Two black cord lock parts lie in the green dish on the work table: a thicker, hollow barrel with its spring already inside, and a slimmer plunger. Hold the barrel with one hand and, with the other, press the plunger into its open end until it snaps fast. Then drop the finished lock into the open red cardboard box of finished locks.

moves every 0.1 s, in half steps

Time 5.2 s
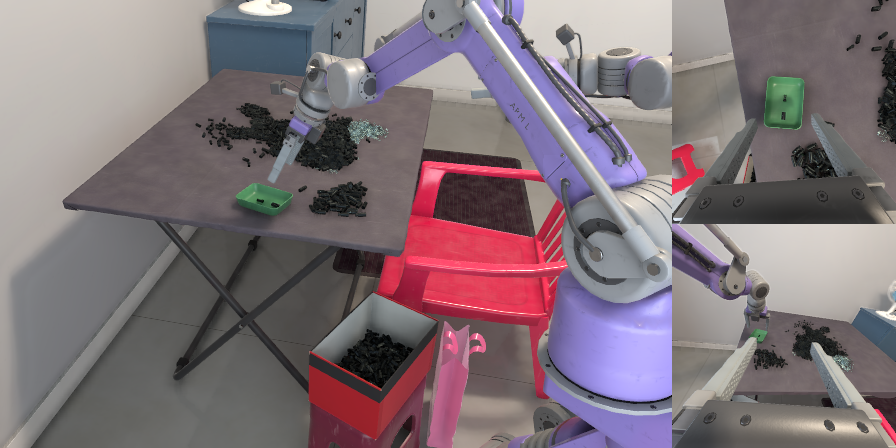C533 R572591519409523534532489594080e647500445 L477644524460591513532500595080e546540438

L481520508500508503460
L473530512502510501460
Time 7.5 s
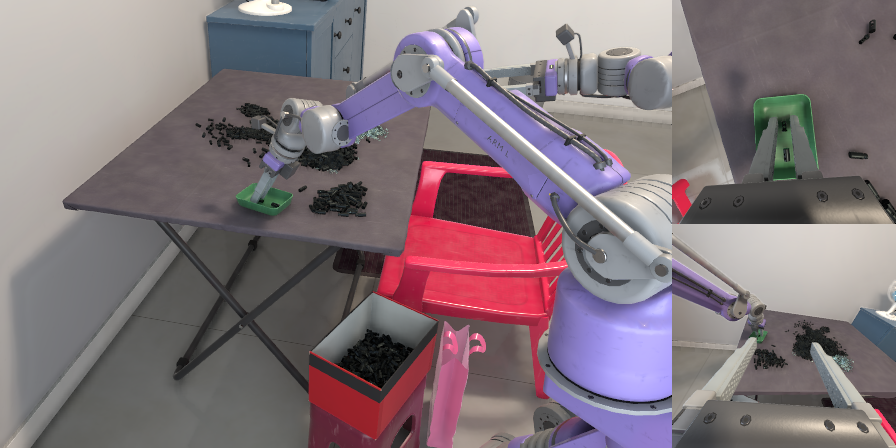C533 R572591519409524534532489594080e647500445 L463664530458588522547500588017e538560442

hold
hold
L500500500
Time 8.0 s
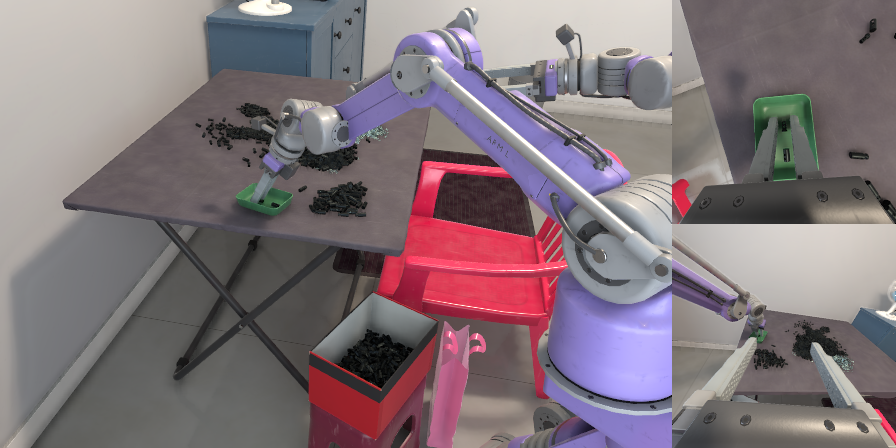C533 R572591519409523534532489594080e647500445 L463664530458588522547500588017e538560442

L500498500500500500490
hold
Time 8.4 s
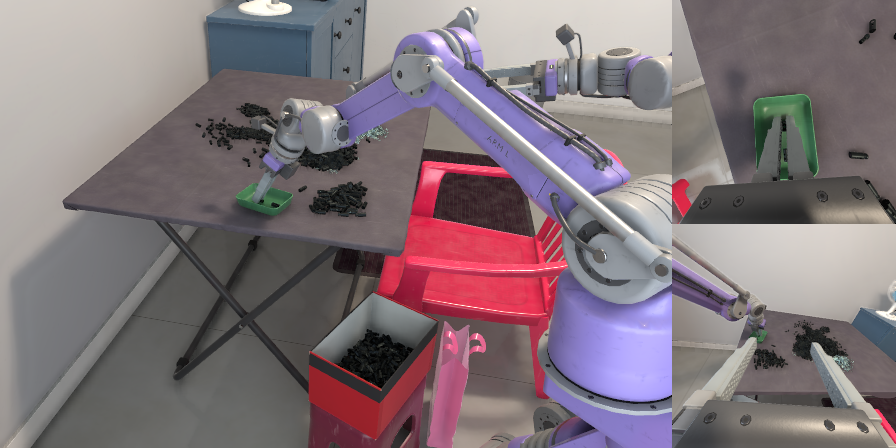C533 R572591519409523534532489594080e647500445 L463664530458588522547500588006e538560442

L500500500500500500497
hold
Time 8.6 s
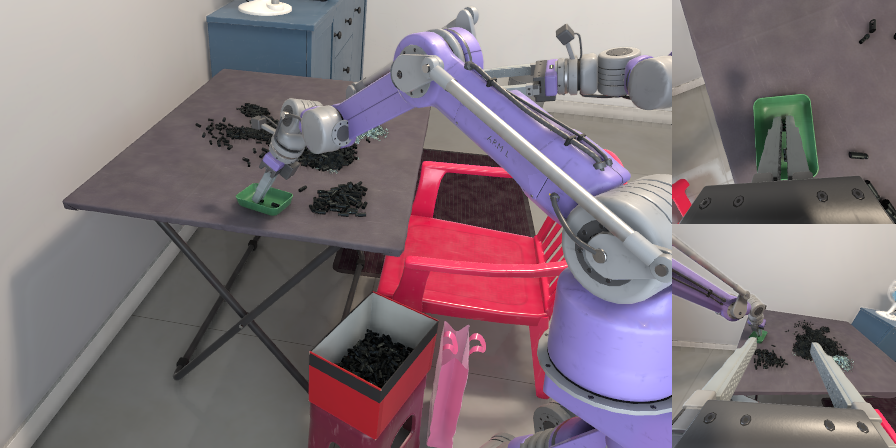C533 R572591519409523534532489594080e647500445 L463664530458588522547500588005e538560442

hold
L500500500500500500508
hold
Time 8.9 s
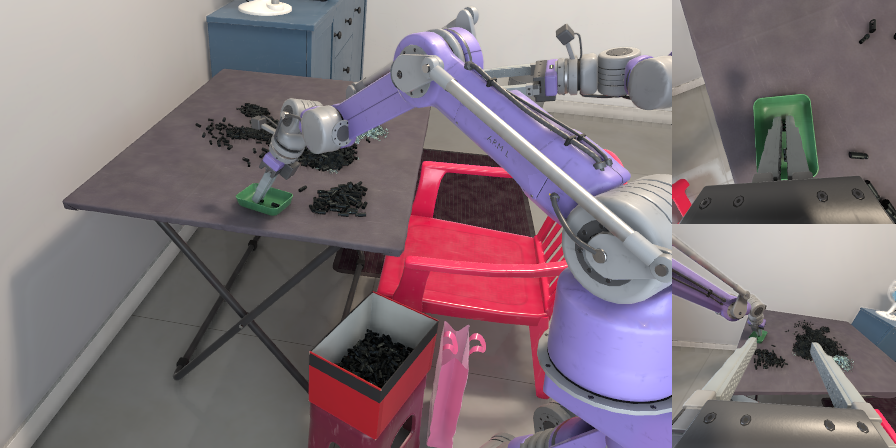C533 R572591519409523534532489594080e647500445 L463664530458588522547500588005e538560442

hold
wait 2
R497506497498500499460 L500494500
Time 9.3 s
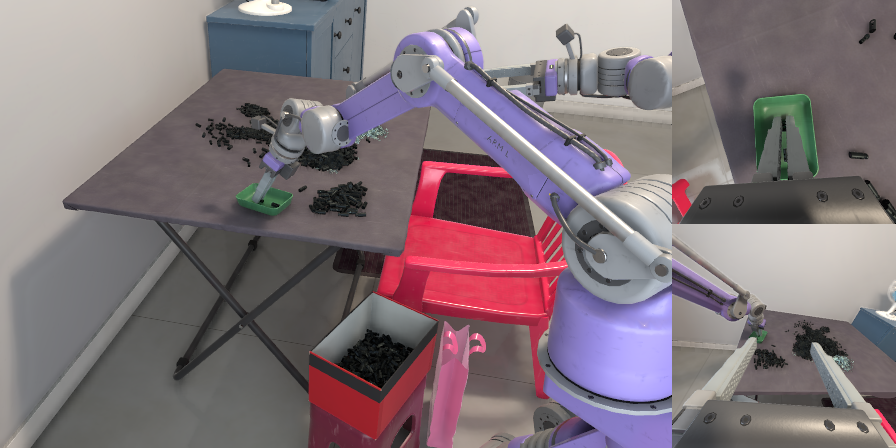C533 R572591519409523534532489594080e647500445 L463664530458588522547500588006e538560442

R491512495495498496460 L501486498
R482522488493496492460 L504474498
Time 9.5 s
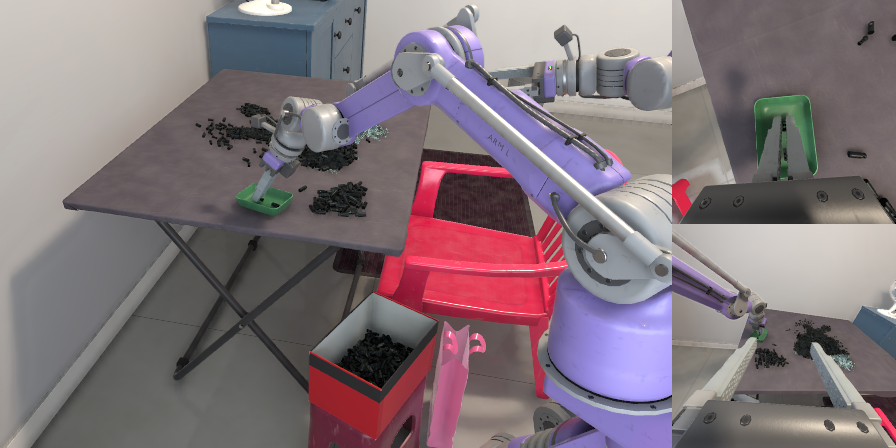C533 R571592519409525533531490594073e646500445 L463663530458588522547500588006e539558442

R474532482489494488460 L511464496500498497500
R463546476485492483460 L528462487498496490500
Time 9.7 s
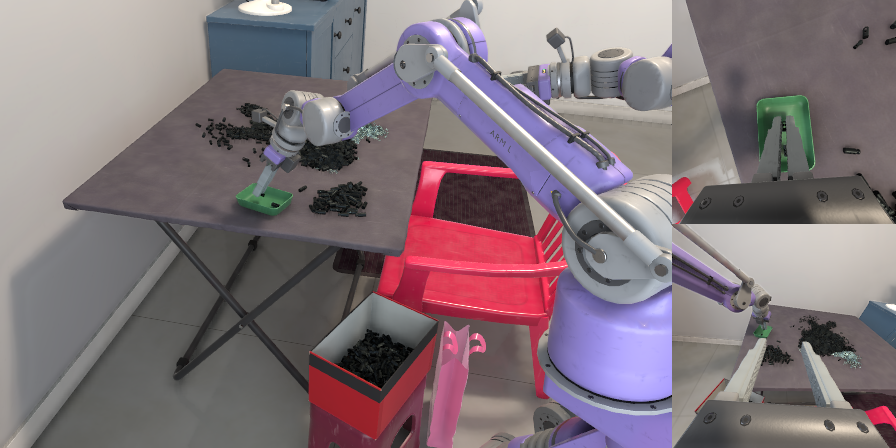C533 R568595517409530530529493595044e645500446 L464659530459589522546500589006e539555441

R454556471483492479500 L549462478495492483500
R449562467485492477500 L573468466494488475500
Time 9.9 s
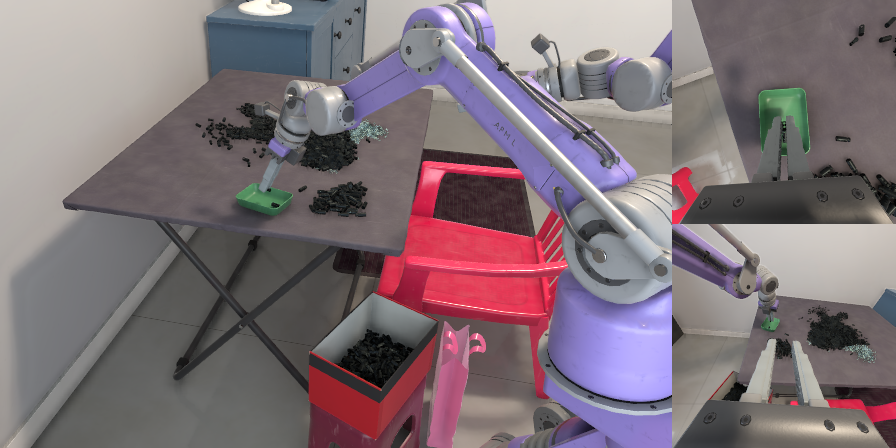C533 R563601514411538525526497597019e643501447 L469655527464591519544499590006e541550440

R448564466485494477500 L591474457491486470500
R448564466486494476500 L602478453491486467500
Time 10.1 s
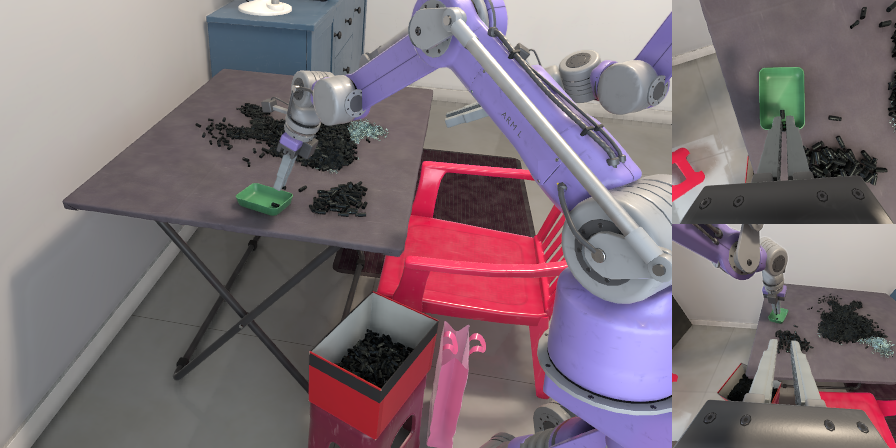C533 R557608510414547521523500597019e640503450 L479652523473595515539497592006e543543438

R448564466487494474500 L606478451489486466500
R449564467490496477500 L607478450486486466500
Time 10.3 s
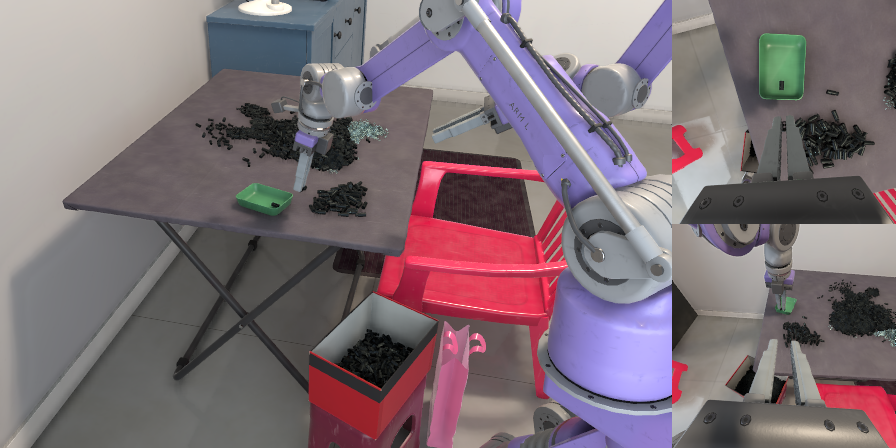C533 R553613507417553517522502598019e637504452 L487650519481597512535495594006e546537436

R449564467493498477500 L606478451486488466500
R451562471496500479500 L606478451486488466500
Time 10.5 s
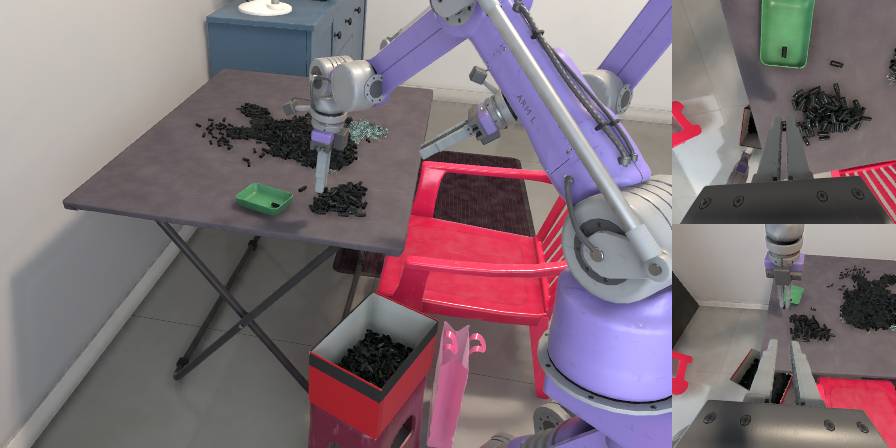C533 R548620504422561515521503598019e632507454 L499648513492600506530496595006e548533433

R453556475498500483500 L606476451484490466500
R457550483499500489500 L596478457485492470500
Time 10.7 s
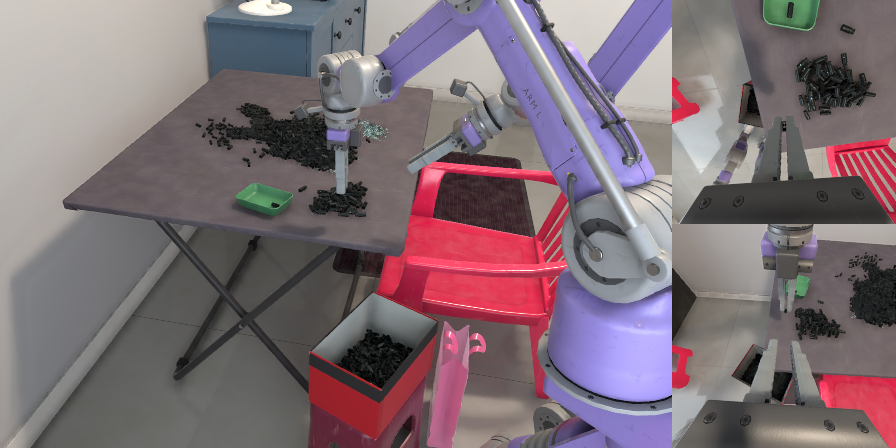C533 R541628500427567514521503598019e627509455 L513644507507600500524498597006e550529432

R462542490499500492500 L580482464487494474500
R471532497 L557486474489496481500
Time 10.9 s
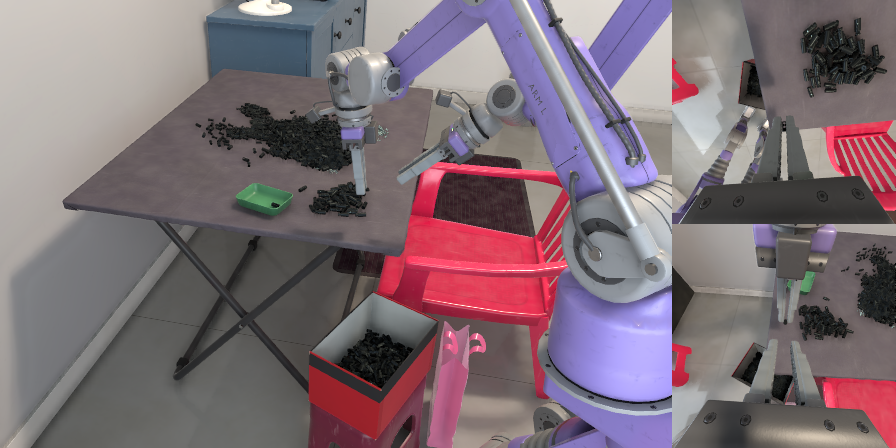C533 R537633499429570514521502598019e622512457 L522642503516599496522501598006e552527430

R480522499 L534492484494498488500
R489514501 L516496493
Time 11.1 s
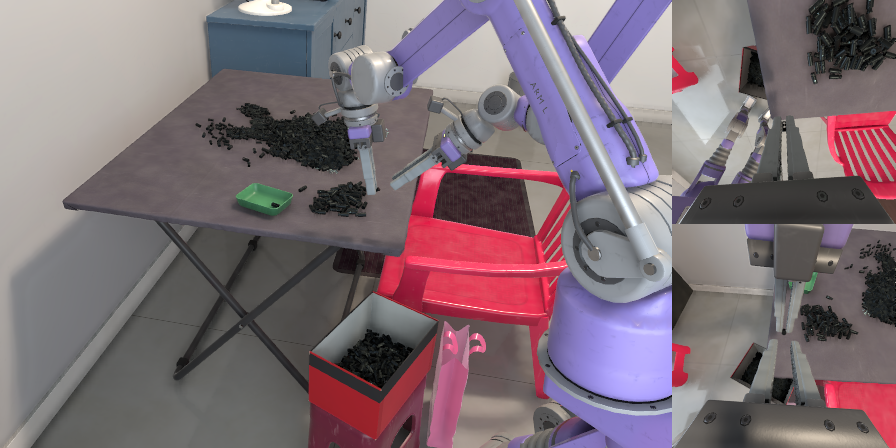C533 R534636499430570514521502598019e619514458 L526641501521598493521502598006e553526430

R492508501
L500500500498500499500
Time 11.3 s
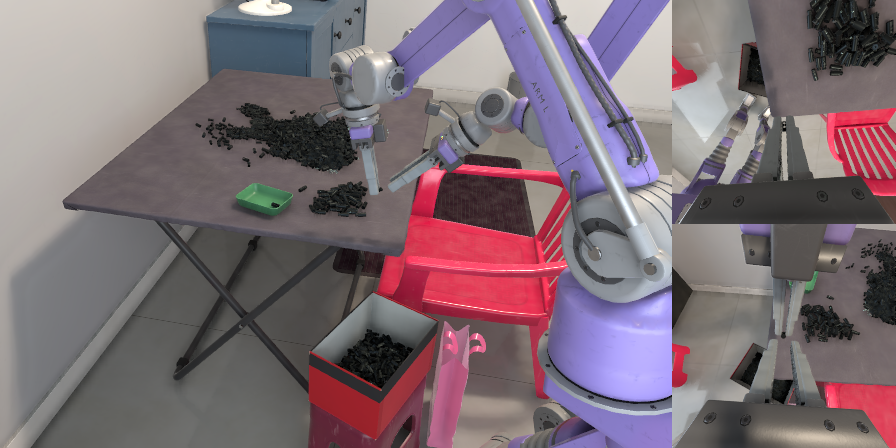C533 R533637499430570514521502598019e619515459 L526641500522597493521502598006e553526430

hold
hold
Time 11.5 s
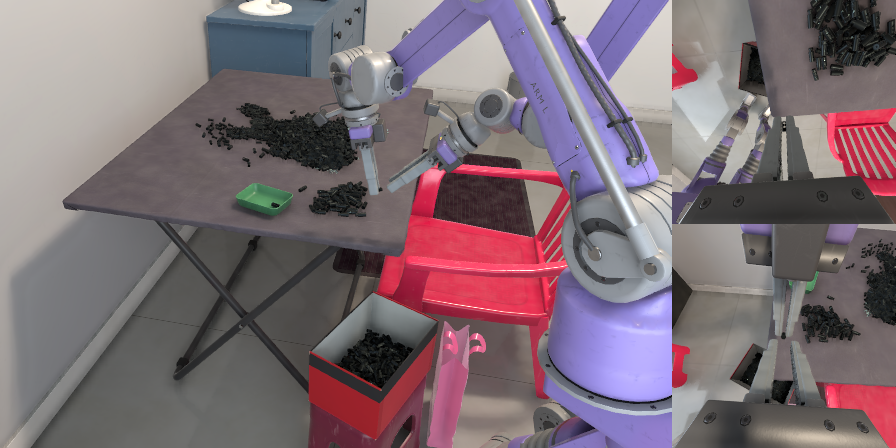C533 R533637499430570514521502598019e618515459 L526641501522597493521502598006e552526430

R500500500
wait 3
R497502500
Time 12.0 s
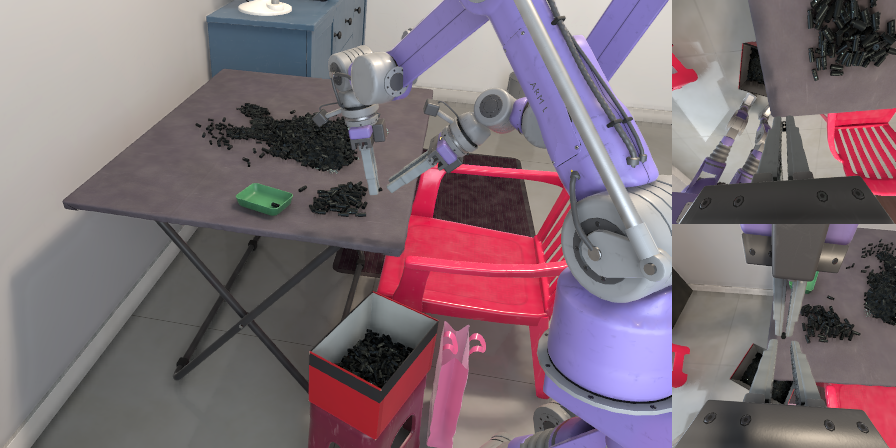C533 R533637499430570514521502598019e618515459 L526641501522597493521502598006e552526430

R494506501
R490510500
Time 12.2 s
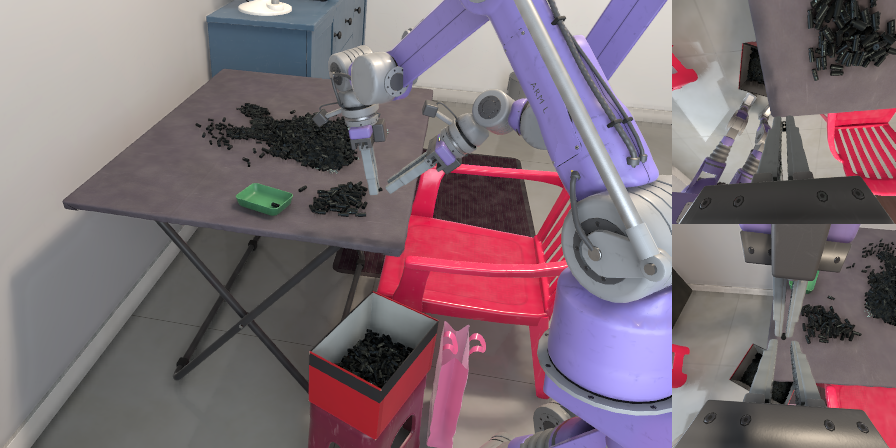C533 R532638499430570514521502598019e618516459 L526641501522597493521502598006e552526430

R487510500
R488510503
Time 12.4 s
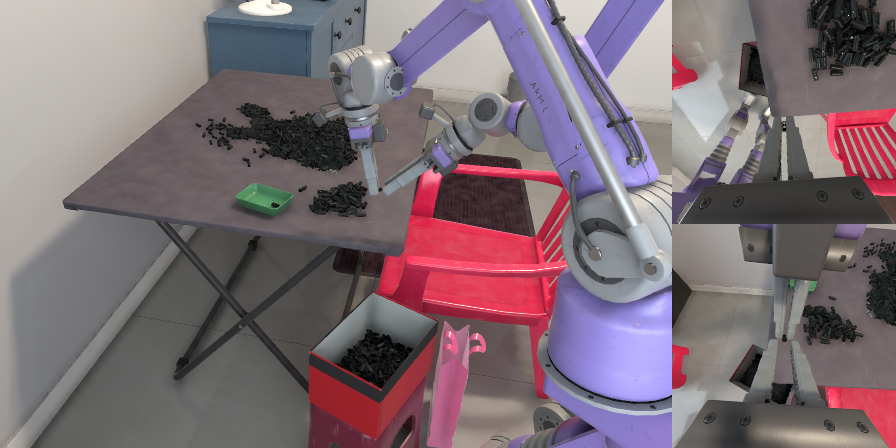C533 R531639499430570514521502598019e617517460 L526641501522597493521502598006e552526430

R490510502
R493508502
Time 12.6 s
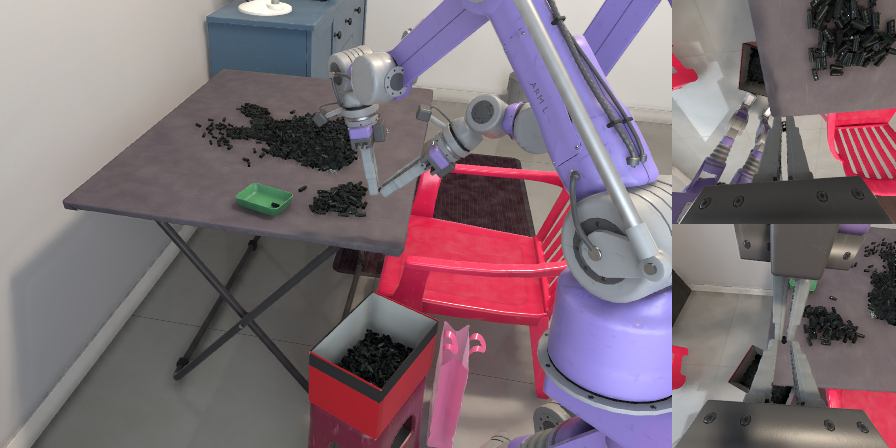C533 R530640500430570514521502598019e615518460 L526641501522597493521502598006e552526430

R494504501
hold
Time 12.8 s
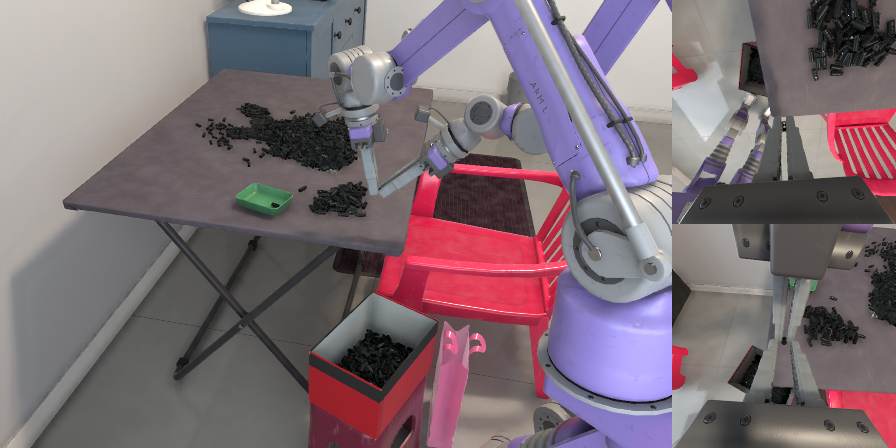C533 R529640500430570514521502598019e615519461 L526641501522597493521502598006e552526430

hold
hold
R500500500501500498481
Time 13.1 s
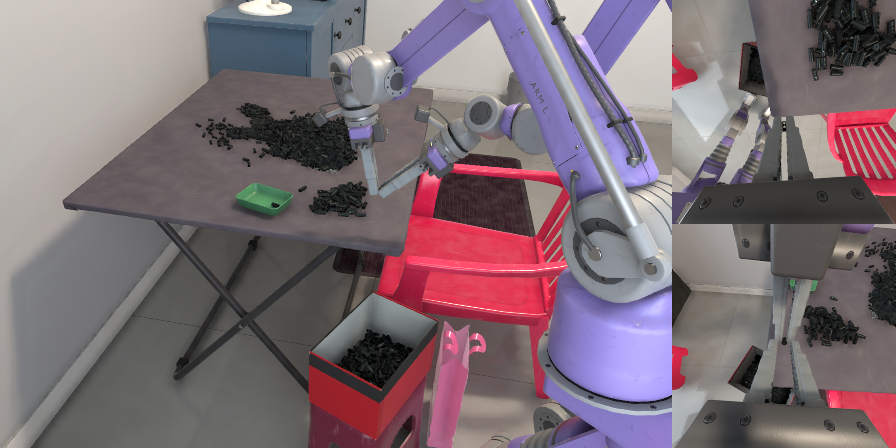C533 R529640500430570514521502598019e615519461 L526641501522597493521502598006e552526430

hold
R500500500500500500500
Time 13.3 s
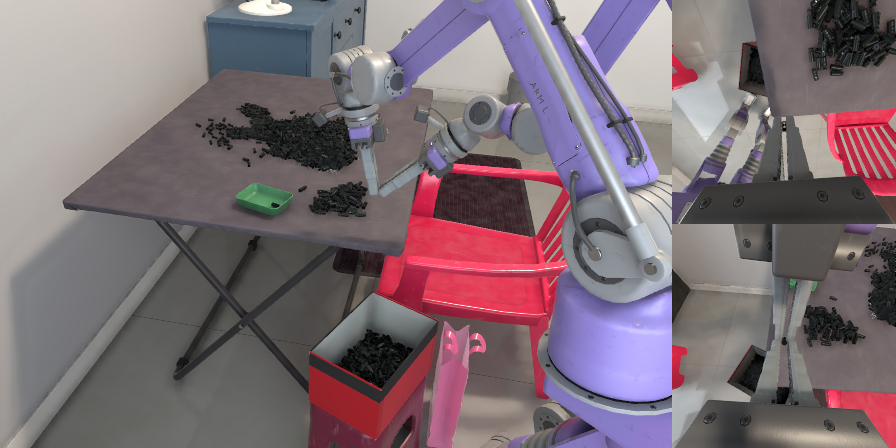C533 R529640500430570514521502598008e615519460 L526641501522597493521502598006e552526430

hold
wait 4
L500500500500500500519
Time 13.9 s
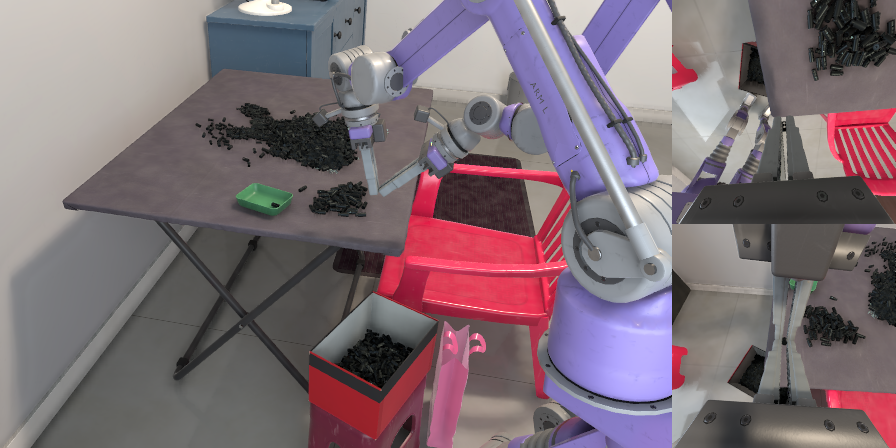C533 R529640500430570514521502598007e615519461 L526641501522597493521502598006e552526430

hold
hold
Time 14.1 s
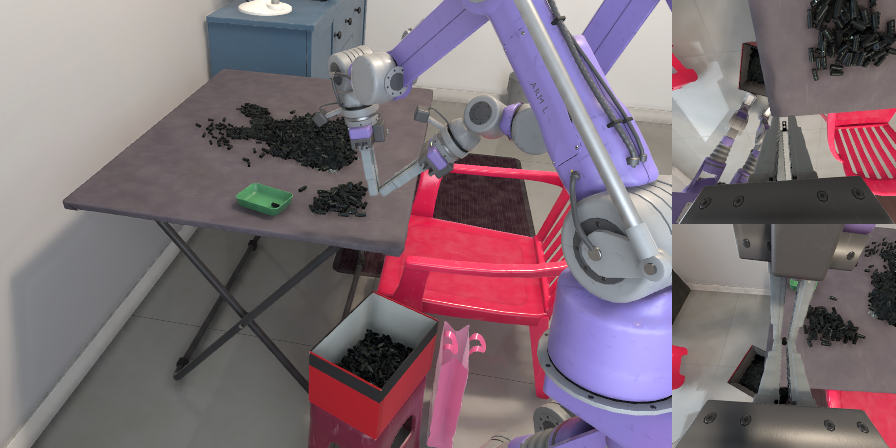C533 R529640500430570514521502598007e615519461 L526641501522597493521502598011e552526430

hold
hold
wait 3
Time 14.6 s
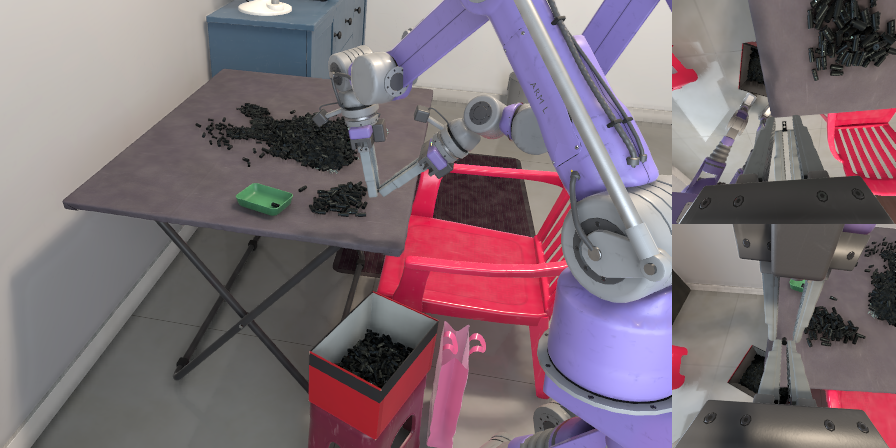C533 R529640500430570514521502598007e615519461 L526641501522597493521502598025e552526430

L496500502
L489500504502500501500
